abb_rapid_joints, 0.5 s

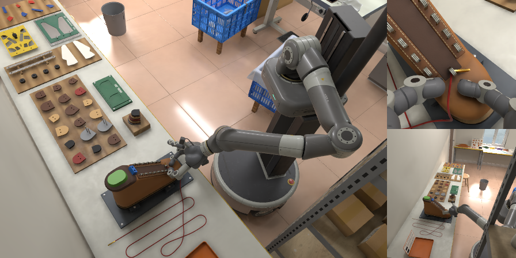R joints -96 98 -74 119 -32 -41 -101, 637 250 86, 78 -2 -63, -25 -93 -28, 15, tips 0 -20 157, 30 122 159, 0 18 160, -30 124 157. Torso joints 867. Base. Camera 701 771 1128, -16 -55 -82, -98 21 5
MoveAbsJ [-96.3,97.5,-73.6,118.8,-32.4,-40.7,-101.2], vmax, fine, tool0;
g_MoveTo 15.0;
Set_thumb [0.0,-20.4,157.4];
Set_index [30.3,122.4,159.1];
Set_middle [0.0,17.9,160.1];
Set_ring [-30.3,124.4,156.7];
Set_torso [867.2];
Set_base [0.0,0.0,0.0];

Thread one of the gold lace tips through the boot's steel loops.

MoveAbsJ [-89.1,83.1,-71.5,120.7,-37.5,-45.5,-89.5], vmax, fine, tool0;
g_MoveTo 9.3;
Set_thumb [0.0,-18.3,158.4];
Set_index [30.3,124.8,157.3];
Set_middle [0.0,16.2,160.2];
Set_ring [-30.3,125.1,157.0];
Set_torso [862.0];
